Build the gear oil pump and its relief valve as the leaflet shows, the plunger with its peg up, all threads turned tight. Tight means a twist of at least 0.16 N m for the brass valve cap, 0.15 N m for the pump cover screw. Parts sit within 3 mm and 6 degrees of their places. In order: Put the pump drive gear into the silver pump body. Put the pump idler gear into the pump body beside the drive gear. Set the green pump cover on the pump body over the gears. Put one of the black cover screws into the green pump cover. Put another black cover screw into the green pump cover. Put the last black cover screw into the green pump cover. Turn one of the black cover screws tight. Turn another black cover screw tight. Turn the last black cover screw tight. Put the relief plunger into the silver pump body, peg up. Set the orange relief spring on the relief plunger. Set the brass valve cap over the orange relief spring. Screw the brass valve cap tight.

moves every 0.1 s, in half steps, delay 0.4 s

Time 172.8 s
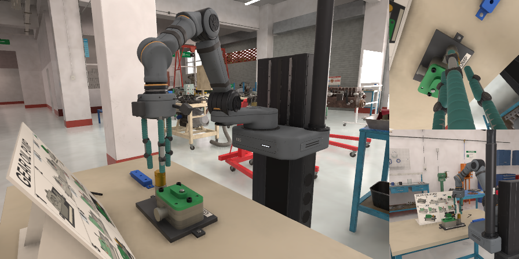C510 R475549408499600498467502594044e508451450

R530458523488500514540
R521474514492500509500e525504554
R510488507
R502496503
hold
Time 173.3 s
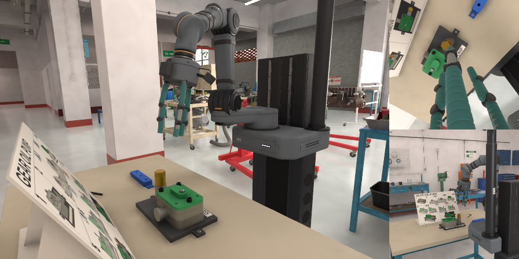C510 R485528417480596482466510593062e529443476

hold
hold
hold
hold
hold
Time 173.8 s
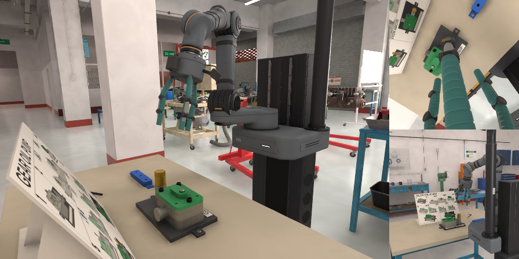C510 R487526418478595480465512593090e533444483

hold
hold
hold
hold
hold
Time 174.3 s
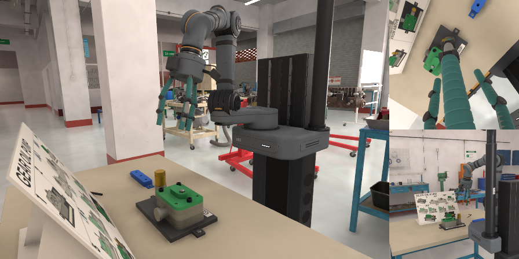C510 R487526418478595480465512593090e533444483

hold
hold
hold
hold
hold
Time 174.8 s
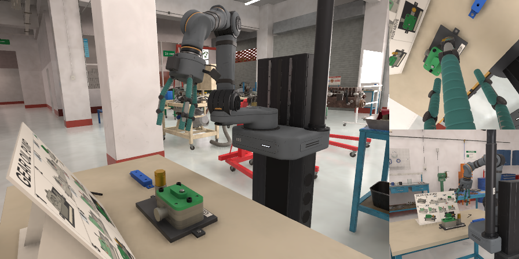C510 R487526418478595480465512593090e533444483

done
